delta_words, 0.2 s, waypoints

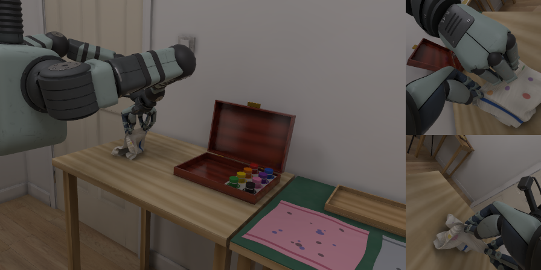R -250 366 1152, -8 100 5, -82 -9 56, 0, tips 12 32 104, 18 42 106, 3 42 106, -10 38 102. L -199 367 1213, -4 100 2, -87 -4 49, 0, tips 13 -30 105, 18 -41 105, 3 -40 105, -10 -38 102. Base. Camera 470, 2 30 95, 100 -8 0

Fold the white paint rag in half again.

R right 37 down 10 near 18 tipaway 3 tipleft 4t508542472i497474485m502486492r500500500 L right 36 down 9 near 19 tipaway 1 tipleft 2t506456471i496525484m502511493r500500500 B500500500
